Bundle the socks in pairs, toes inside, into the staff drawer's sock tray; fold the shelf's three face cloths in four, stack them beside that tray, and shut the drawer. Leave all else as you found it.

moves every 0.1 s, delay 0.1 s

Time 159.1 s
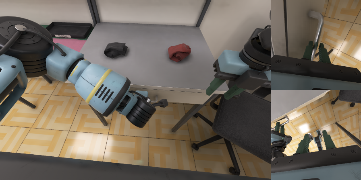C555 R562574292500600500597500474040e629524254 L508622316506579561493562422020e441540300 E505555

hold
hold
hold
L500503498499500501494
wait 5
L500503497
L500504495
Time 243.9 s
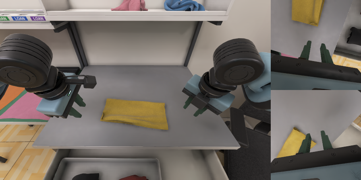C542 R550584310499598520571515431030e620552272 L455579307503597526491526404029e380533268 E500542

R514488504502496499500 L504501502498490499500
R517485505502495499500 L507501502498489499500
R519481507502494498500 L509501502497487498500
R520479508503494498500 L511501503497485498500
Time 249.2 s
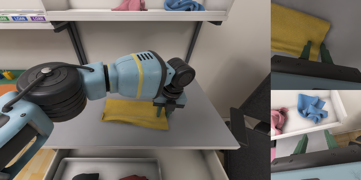C542 R557493362500571571600500501050e593505277 L530603319495600501600505495022e462542290 E500542

L496503500500500500492
L497503500
L497503500499500500496
L496503500
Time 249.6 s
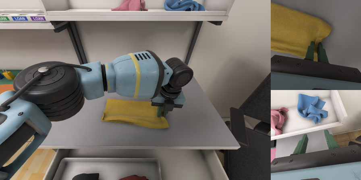C542 R557493362500571571600500501050e593505277 L529603319495600501600505495010e460542290 E500542

L496503500500500500495
L496503501500500500495
L497503501
L498503500
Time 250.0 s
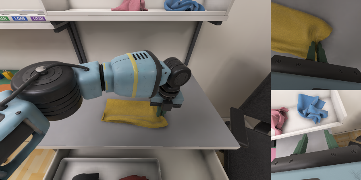C542 R557493362500571571600500501050e593505277 L528603320495600501600505495007e459542291 E500542

hold
hold
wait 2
L497497500500500499500
L495491501500500498500
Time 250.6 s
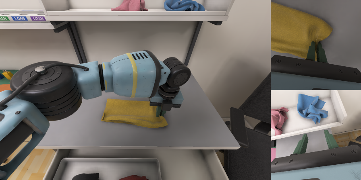C542 R557493362500571571600500501050e593505277 L527603319495600501600505495007e459542291 E500542

L493484502499500496500
L492480501499500495500
L489477501499500494500
L486475502499500494500
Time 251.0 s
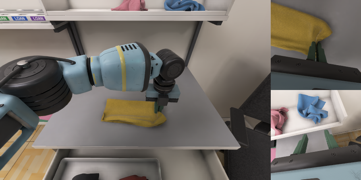C542 R557493362500571571600500501050e593505277 L524596320501600500600499495005e453540292 E500542

L483475503499500494500
L482477502499500494500
L482480502500500494500e472492500
L483483502500500494500e474491499
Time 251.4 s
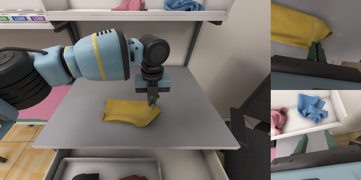C542 R557493362500571571600500501050e593505277 L517586321510599499599490495005e441537292 E500542

L485487501499500495500e479495499
L489491501499500497500
L494495500
L498498500
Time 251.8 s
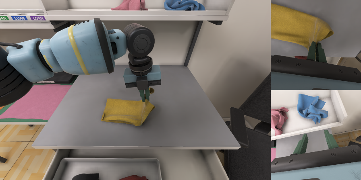C542 R557493362500571571600500501050e593505277 L511580321516599498599484495005e432534292 E500542

hold
hold
hold
L496499501500500498500
L492497501500500496500
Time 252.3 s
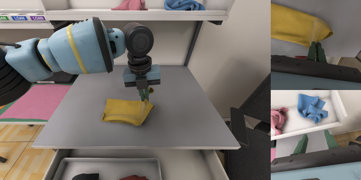C542 R557493362500571571600500501050e593505277 L511580321516599498599484495005e431534292 E500542

L487495502500500494500
L484495502499501494500
L481496503499501493500
L480497503499500492500
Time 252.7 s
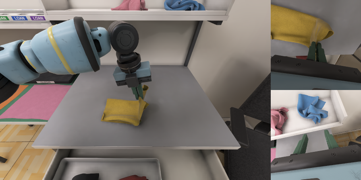C542 R557493362500571571600500501050e593505277 L505578322524597498597475494005e423535291 E500542

L480498502499500491500
L480499502499501491500
L480501503500501492500
L480504503500501492500
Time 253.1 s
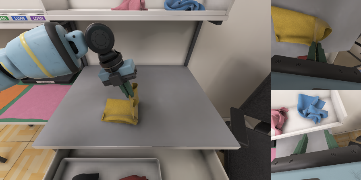C542 R557493362500571571600500501050e593505277 L496577323537593497593463494005e411540288 E500542

L479506503499501491500e472512488
L479508502499500491500
L481509502500500491500
L482511502500501492500
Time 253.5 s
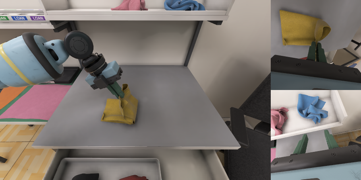C542 R557493362500571571600500501050e593505277 L487580324548587496587452493005e399545283 E500542

L482511503499501492500
L482512502499500493500
L483514502499500493500
L484515502499500494500
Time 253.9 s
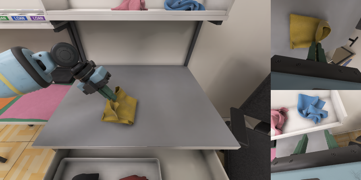C542 R557493362500571571600500501050e593505277 L479585325558581495581442493005e391552278 E500542

L485516502500500494500
L488517501500500494500
L490518501499500495500
L492517501499500497500
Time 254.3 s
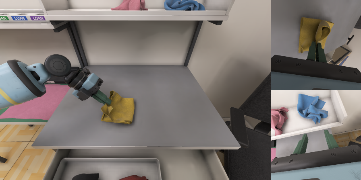C542 R557493362500571571600500501050e593505277 L474592326565576495576435493005e386558273 E500542

L495514501500500498500
L497510500e497502497
L499506500
hold
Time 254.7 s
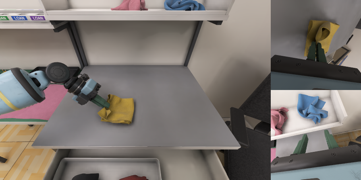C542 R557493362500571571600500501050e593505277 L471598326567574494574433493005e384561271 E500542

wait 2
L499501499
L499502499
L499503499
L499503499
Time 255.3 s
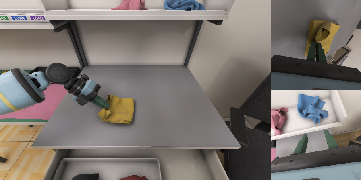C542 R557493362500571571600500501050e593505277 L471598326567574494574433493005e384561271 E500542

L499502499
hold
hold
L500499500499499500510
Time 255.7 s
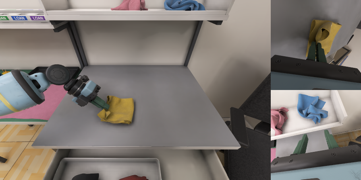C542 R557493362500571571600500501050e593505277 L471599326567574494574433493005e383562270 E500542

L500498500499499500511
L500497500
L500497501
hold
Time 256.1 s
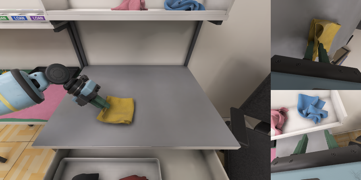C542 R557493362500571571600500501050e593505277 L471598326567574494574433495016e383561270 E500542

hold
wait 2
L493497500
L486492501
L481488501501501500500
